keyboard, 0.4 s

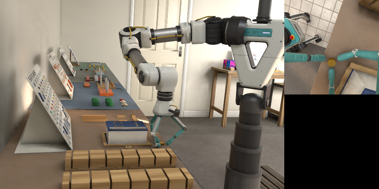R 100 442 1133, 0 100 0, -100 0 -2, 34, tips 0 -24 168, 20 11 168, -20 12 168. Base. Camera 1222, 1 19 98, 100 -6 0

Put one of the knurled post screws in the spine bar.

> x9 thumb 0 5 0 index -4 -2 0 middle 4 -2 0
